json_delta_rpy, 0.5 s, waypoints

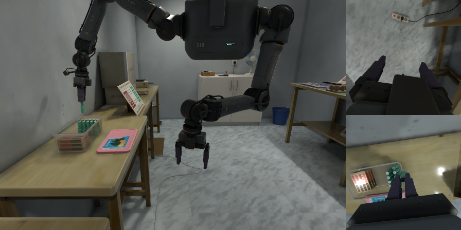R 203 -701 187, 5 -13 -99, -93 -36 0, 14. L 390 -38 14, 0 0 -100, 0 -100 0, 94. Base. Camera 1043 107 408, -91 -30 -29, -31 95 -1

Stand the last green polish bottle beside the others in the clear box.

{"right": {"position": {"x": 74.1, "y": 10.8, "z": -9.6}, "rotation": {"roll": -1.3, "pitch": -0.6, "yaw": 0.1}, "grip": 0.14}, "left": {"position": {"x": 0.6, "y": 0.2, "z": 0.2}}, "base": {"forward": 0.0, "left": -0.1, "turn_left": 0.0}}
